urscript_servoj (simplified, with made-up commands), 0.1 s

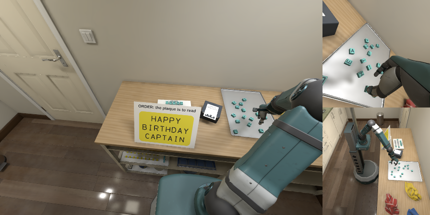R joints 38 31 104 15 -25, 512 -350 111, -21 -16 -97, 94 -30 -15, 20, tips 15 22 124, 15 71 125, 7 43 74. Torso joints 620. Base. Camera 16 182 747, 63 7 -77, 12 -99 0
servoj([0.6575, 0.5412, 1.8101, 0.2571, -0.4339])
rq_move(201)
set_thumb([0.015, 0.022, 0.124])
set_index([0.015, 0.071, 0.125])
set_middle([0.007, 0.043, 0.074])
set_torso([0.620])
set_base([0.000, 0.000, 0.0000])

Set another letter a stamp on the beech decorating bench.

servoj([0.7557, 0.6449, 1.6793, 0.2748, -0.5408])
set_index([0.015, 0.071, 0.126])
set_middle([0.006, 0.043, 0.074])
set_base([0.000, 0.000, -0.0001])
